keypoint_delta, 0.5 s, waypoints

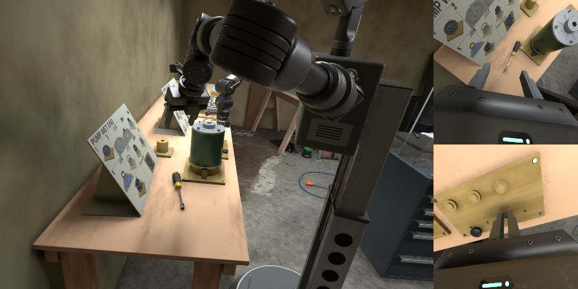R 73 539 1352, 0 100 0, 10 0 99, 10. L -85 257 753, -24 87 44, 88 0 48, 65. Base. Camera 575, 4 39 92, 99 -10 0

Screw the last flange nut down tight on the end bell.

R479431451515500508485500493 L500500500 B500500500
